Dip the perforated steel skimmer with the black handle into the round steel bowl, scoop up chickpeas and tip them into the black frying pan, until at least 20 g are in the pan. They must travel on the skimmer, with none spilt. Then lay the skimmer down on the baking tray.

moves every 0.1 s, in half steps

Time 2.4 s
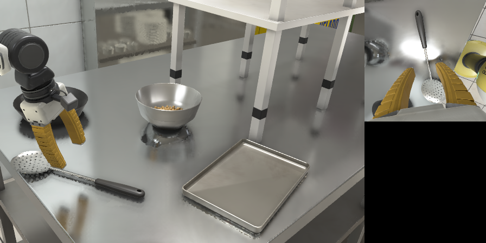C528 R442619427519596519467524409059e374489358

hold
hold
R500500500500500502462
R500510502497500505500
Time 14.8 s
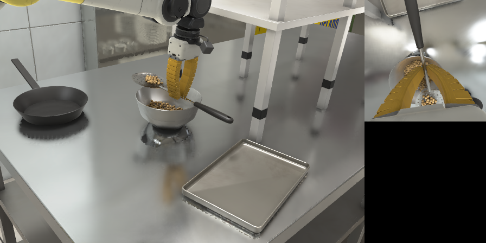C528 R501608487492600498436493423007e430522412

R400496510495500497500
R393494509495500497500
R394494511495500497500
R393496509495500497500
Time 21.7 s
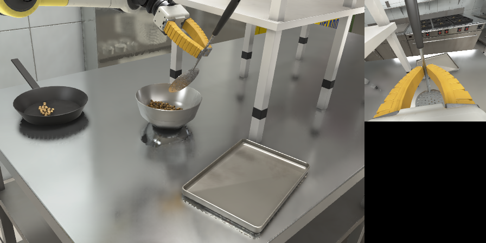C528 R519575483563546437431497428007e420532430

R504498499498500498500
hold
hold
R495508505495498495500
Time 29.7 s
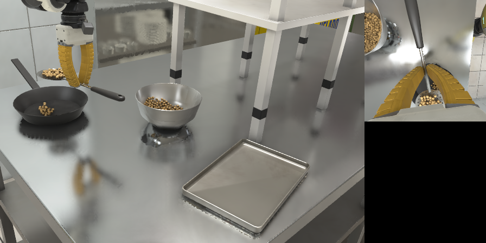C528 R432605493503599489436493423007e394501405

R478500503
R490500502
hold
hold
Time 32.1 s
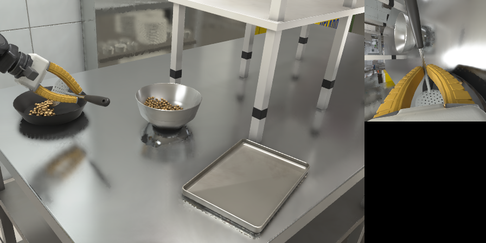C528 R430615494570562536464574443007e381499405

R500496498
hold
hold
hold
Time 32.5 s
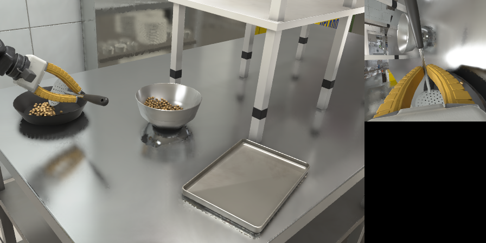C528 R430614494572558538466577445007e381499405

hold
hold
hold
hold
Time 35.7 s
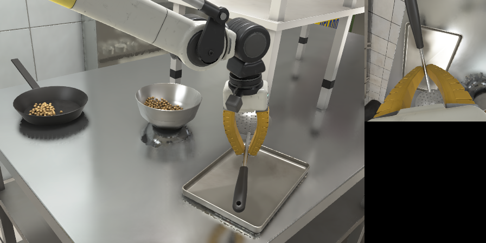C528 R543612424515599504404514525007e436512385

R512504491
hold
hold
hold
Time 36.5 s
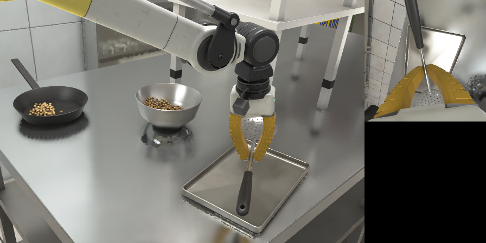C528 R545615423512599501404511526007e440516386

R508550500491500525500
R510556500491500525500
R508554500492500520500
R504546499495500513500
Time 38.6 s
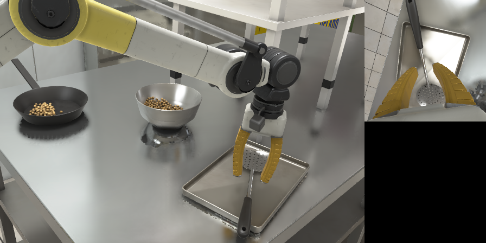C528 R546625423496600495403498526055e450528389

R478408493515500458530
R475410491516500453500
R475418491517500455500
R480432492516500460500
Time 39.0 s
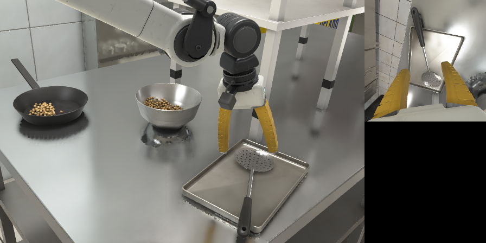C528 R542608421524597505406522527085e427505381

R482446494511500467500
R489464496507500476500
R494480499505500487500
R500492500503500493500
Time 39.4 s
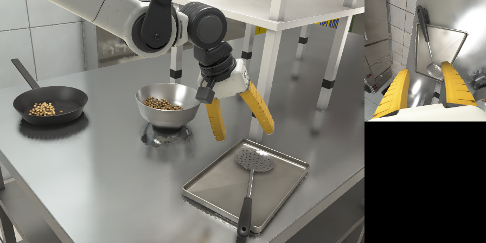C528 R538597420545588513413540530085e415498377

hold
R500500500
hold
hold
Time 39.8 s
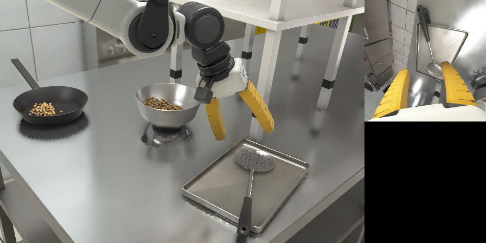C528 R538597420546588513414541530085e414497376

hold
hold
hold
hold
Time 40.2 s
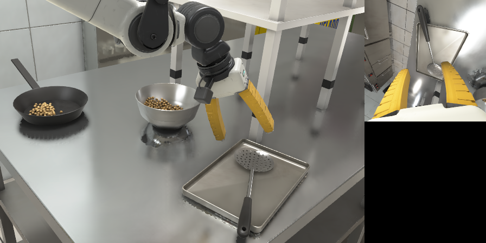C528 R538597420546588513414541530085e415497376

hold
hold
hold
hold
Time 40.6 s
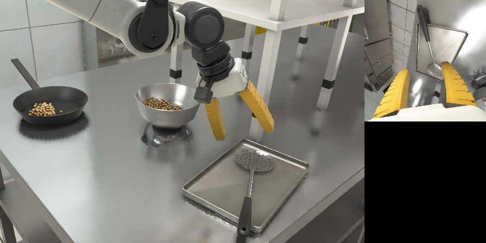C528 R538597420546588513414541530085e415497376

done
